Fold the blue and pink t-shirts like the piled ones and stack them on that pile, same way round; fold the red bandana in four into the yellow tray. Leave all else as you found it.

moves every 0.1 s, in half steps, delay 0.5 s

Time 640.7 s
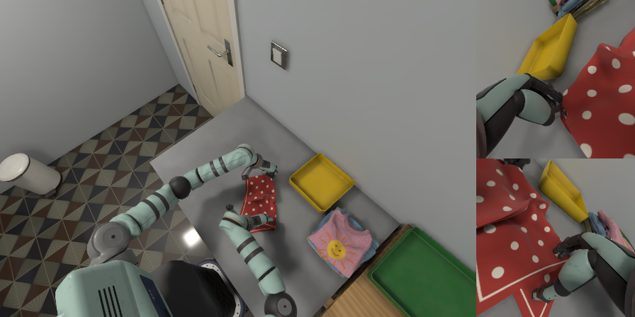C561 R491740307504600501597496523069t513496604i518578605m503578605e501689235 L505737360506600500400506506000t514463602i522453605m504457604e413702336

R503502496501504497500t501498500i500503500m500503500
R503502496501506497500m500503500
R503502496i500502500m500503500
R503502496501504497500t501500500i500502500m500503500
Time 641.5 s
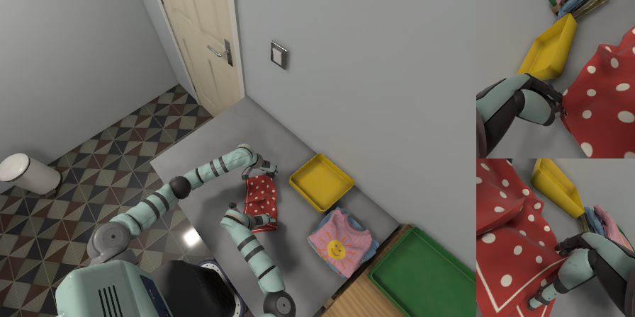C561 R493740307505600501599495516081t513489603i518586605m503586605e500689236 L505737360506600500400506506000t514463602i522453605m504457604e413702336

Rt501505501
R501500497m500501500
R501488497t500506501
R501478497i500502499
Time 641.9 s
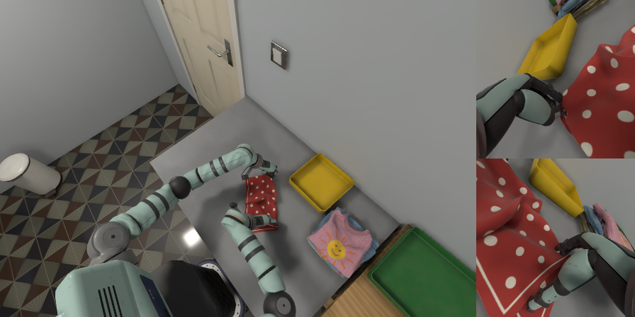C561 R494740307504600500599496514081t513487602i518586605m504588605e501690236 L505737360506600500400506506000t514463602i522453605m504457604e413702336

R499472498t499501501
R498474497t499501501i501500500m500497500
R500482496t500500501i500501500
R501488497500502500500t500503501i500500499
R503492498t500504501i500502499
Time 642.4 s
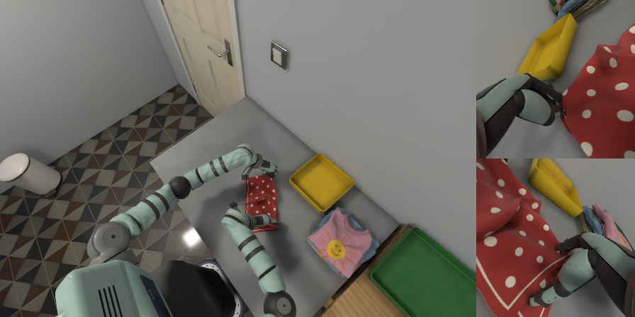C561 R494738307504600500599496514081t513493603i518586605m504589605e501689236 L506737360506600500400506506000t514463602i522453605m504457604e413702336

R505494497500502500500t500509502i500498501m500498501
R507492496t500504500i500496500m500495500
R510492497500502500500i500494500
R511494496t500500499m500496500
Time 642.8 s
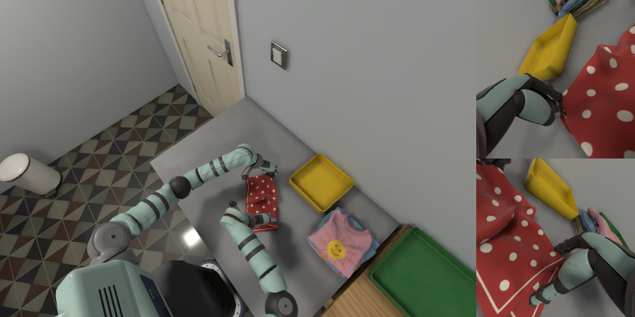C561 R494735307505600501599495514080t513493604i518585606m504587605e502687236 L505737360506600500400506506000t514463602i522453605m504457604e413702336

R511494496501502502500t500502499i500497500m500495500
R512494498501502502500t500503500i500496500m500495500
R512494498t500504500i500495500m500495500
R512494498500502500500t500505500i500496500m500495500
